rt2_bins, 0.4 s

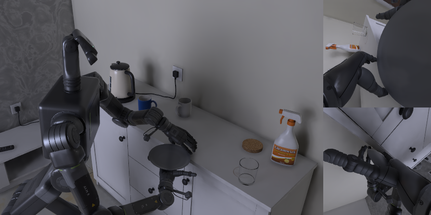R 413 73 66, 4 53 85, 12 84 -53, 96, tips 122 1 32, 33 148 91, 5 157 98, -23 148 93, -49 123 84. L 462 176 21, 33 40 -85, -78 63 -1, 96, tips 16 9 122, 21 -98 126, 4 -106 125, -13 -107 122, -28 -104 102. Camera 392 -1131 951, -2 88 -48, 100 3 0

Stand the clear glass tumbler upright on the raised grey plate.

0 127 128 131 130 126 127 0 128 128 128 128 128 128 128 128 128 128 128 128 128 128 128 158 118 151 128 129 113 0 128 131 128 128 126 127 128 128 128 128 128 128 128 128 128
